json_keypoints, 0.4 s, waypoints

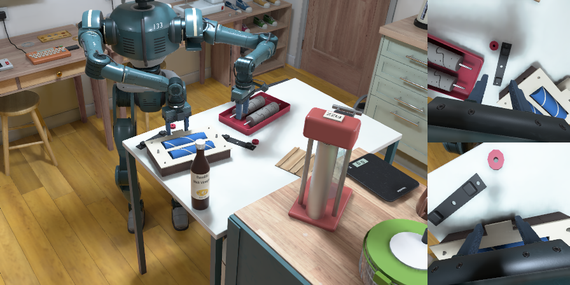R 380 123 50, 2 1 -100, -36 93 1, 66. L 402 384 141, 0 0 -100, 79 -62 1, 44. Base. Camera 1961 92 1099, -81 9 -57, 10 99 2
{"right": {"points": [378.0, 120.9, 169.5, 395.8, 82.5, 49.2, 365.0, 162.9, 49.8]}, "left": {"points": [401.4, 384.1, 261.1, 426.9, 364.1, 141.2, 376.9, 403.4, 140.9]}, "base": [0.0, 0.0, 0.000]}

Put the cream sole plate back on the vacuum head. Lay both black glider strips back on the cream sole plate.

{"right": {"points": [377.2, 110.5, 206.6, 389.8, 69.9, 86.4, 369.0, 153.5, 86.8]}, "left": {"points": [404.7, 376.1, 217.9, 430.1, 356.1, 98.1, 380.1, 395.4, 97.8]}}
